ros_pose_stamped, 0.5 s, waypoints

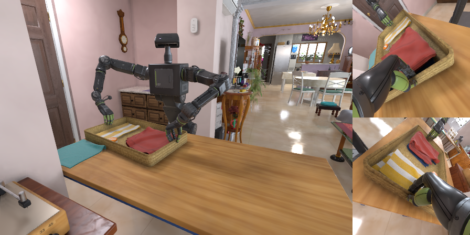R 397 -306 860, 0 -1 -100, 13 99 -1, 2, tips 15 38 125, 20 54 125, 4 55 125, -13 55 122, -28 54 109. L 456 275 863, 1 0 -100, 14 99 0, 2, tips 15 -30 125, 22 -47 125, 4 -48 125, -13 -48 122, -28 -49 109. Base. Camera 1271 706 1295, -85 -43 -31, -45 89 -1
right_pose: {position: {x: 0.3971, y: -0.3056, z: 0.8605}, orientation: {x: -0.066, y: -0.998, z: 0.003, w: 0.001}}
right_gripper: {position: 0.0021}
right_thumb: {thumb_x: 0.0146, thumb_y: 0.0377, thumb_z: 0.1250}
right_index: {index_x: 0.0201, index_y: 0.0545, index_z: 0.1251}
right_middle: {middle_x: 0.0044, middle_y: 0.0551, middle_z: 0.1250}
right_ring: {ring_x: -0.0131, ring_y: 0.0545, ring_z: 0.1221}
right_little: {little_x: -0.0281, little_y: 0.0540, little_z: 0.1093}
left_pose: {position: {x: 0.4557, y: 0.2752, z: 0.8628}, orientation: {x: 0.068, y: 0.998, z: 0.001, w: 0.003}}
left_gripper: {position: 0.0023}
left_thumb: {thumb_x: 0.0146, thumb_y: -0.0303, thumb_z: 0.1248}
left_index: {index_x: 0.0216, index_y: -0.0472, index_z: 0.1246}
left_middle: {middle_x: 0.0042, middle_y: -0.0479, middle_z: 0.1248}
left_ring: {ring_x: -0.0128, ring_y: -0.0477, ring_z: 0.1216}
left_little: {little_x: -0.0276, little_y: -0.0489, little_z: 0.1090}
base: {forward: 0.0000, left: 0.0000, turn_left: 0.000}

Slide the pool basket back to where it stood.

right_pose: {position: {x: 0.3918, y: -0.3128, z: 0.8605}, orientation: {x: -0.053, y: -0.999, z: 0.004, w: 0.002}}
right_gripper: {position: 0.0000}
right_thumb: {thumb_x: 0.0168, thumb_y: 0.0593, thumb_z: 0.1170}
right_index: {index_x: 0.0198, index_y: 0.0459, index_z: 0.1216}
right_middle: {middle_x: 0.0040, middle_y: 0.0503, middle_z: 0.1226}
right_ring: {ring_x: -0.0125, ring_y: 0.0507, ring_z: 0.1205}
right_little: {little_x: -0.0278, little_y: 0.0518, little_z: 0.1088}
left_pose: {position: {x: 0.4267, y: 0.2661, z: 0.8628}, orientation: {x: 0.049, y: 0.999, z: 0.002, w: 0.002}}
left_gripper: {position: 0.0000}
left_thumb: {thumb_x: 0.0170, thumb_y: -0.0494, thumb_z: 0.1192}
left_index: {index_x: 0.0205, index_y: -0.0411, index_z: 0.1220}
left_middle: {middle_x: 0.0048, middle_y: -0.0450, middle_z: 0.1234}
left_ring: {ring_x: -0.0119, ring_y: -0.0451, ring_z: 0.1205}
left_little: {little_x: -0.0275, little_y: -0.0488, little_z: 0.1090}
base: {forward: -0.0008, left: 0.0004, turn_left: 0.000}
